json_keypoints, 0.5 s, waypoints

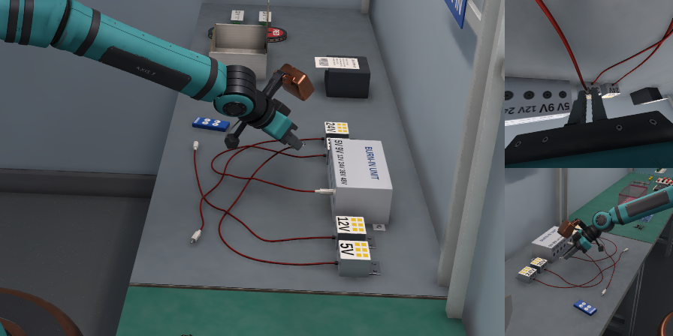R 561 529 871, 36 62 -70, -87 50 0, 11. Camera 1135 -1001 1684, -35 81 -48, 91 42 3
{"arm": {"points": [518.6, 454.4, 954.1, 574.6, 521.6, 870.5, 548.1, 536.8, 870.6]}}

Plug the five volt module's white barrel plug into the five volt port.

{"arm": {"points": [507.5, 463.5, 956.9, 580.8, 510.9, 874.0, 568.1, 526.3, 874.0]}}
